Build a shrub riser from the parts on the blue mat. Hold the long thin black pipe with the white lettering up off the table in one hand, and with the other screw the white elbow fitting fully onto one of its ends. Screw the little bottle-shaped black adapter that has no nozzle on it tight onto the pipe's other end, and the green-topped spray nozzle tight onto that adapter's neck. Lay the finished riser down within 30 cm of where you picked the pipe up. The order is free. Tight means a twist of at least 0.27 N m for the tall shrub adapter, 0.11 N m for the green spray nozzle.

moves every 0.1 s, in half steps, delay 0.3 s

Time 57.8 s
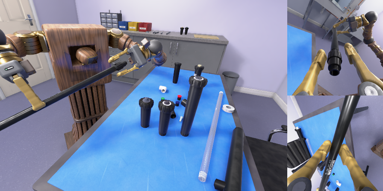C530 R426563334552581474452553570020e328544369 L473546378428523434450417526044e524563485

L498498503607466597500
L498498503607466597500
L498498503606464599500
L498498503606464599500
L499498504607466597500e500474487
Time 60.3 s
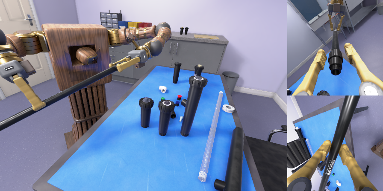C530 R426563334552581474452553570020e328544369 L473546378428523434436514575044e528520490

L500498503545486541500
L498498503522492521500
hold
hold
hold
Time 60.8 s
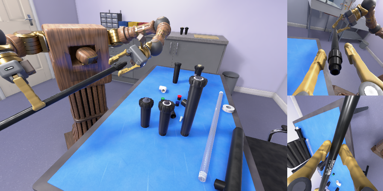C530 R426563334552581474452553570020e328544369 L473546378428523435437439548044e525513489

hold
L499498504500500500460
L499498504500500500460
L499500504500500500460
L498498503497500498471
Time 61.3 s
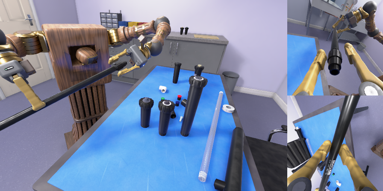C530 R426563334552581474452553570020e328544369 L473546378428523434439435545044e525513489

L498498503487504488500
L499498504473508475500
L500500503453514455500
L500500503437520441500
L500498503420526426500
